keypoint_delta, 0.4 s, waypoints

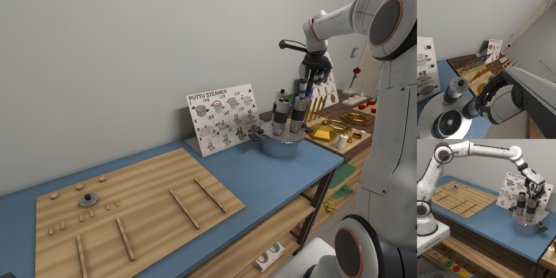R 424 268 874, 4 100 2, 56 -4 82, 22, tips 21 45 177, 34 87 178, 10 88 178, -15 59 83, -31 58 75. Base. Camera 571, 1 50 86, 100 -2 0

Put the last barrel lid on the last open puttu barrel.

R494473498496501494504500505t500497500i500504500m500503500r500499507l501498509 B500500500
